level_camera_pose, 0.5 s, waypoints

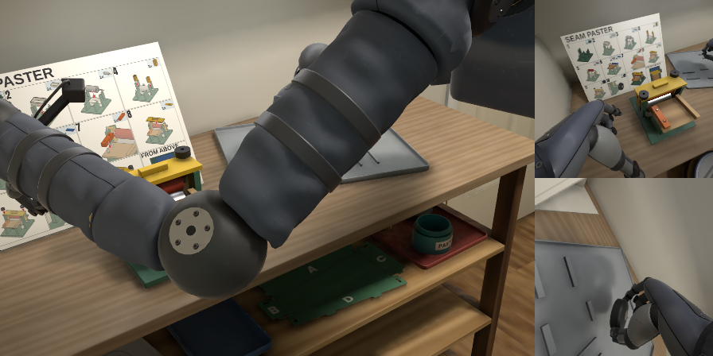R 50 555 1220, 26 93 26, -68 -1 73, 30, tips 15 16 124, 15 78 125, 6 44 63, -10 43 56, -22 42 51. L -277 454 741, 42 90 13, 55 -14 -83, 71, tips 15 12 123, 15 -104 124, 6 -44 74, -10 -41 66, -22 -39 60. Base. Camera 619, -2 48 88, 100 4 0
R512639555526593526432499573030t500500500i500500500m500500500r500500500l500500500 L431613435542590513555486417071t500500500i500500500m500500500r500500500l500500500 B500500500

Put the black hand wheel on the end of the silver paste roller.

R495638529502600500439501579015t502521496i502479496l501499501 L432631449568569525554477419071i501498500
